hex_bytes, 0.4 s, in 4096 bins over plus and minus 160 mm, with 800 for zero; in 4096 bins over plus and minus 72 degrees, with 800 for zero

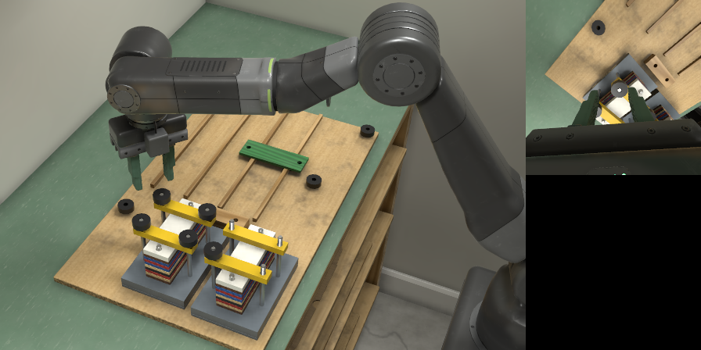R -155 843 938, 0 100 -1, 89 0 46, 43. Base. Camera 1008, 2 66 75, 100 -3 0

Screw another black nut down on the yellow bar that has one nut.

B947769F37FB8022DC9C5800800800
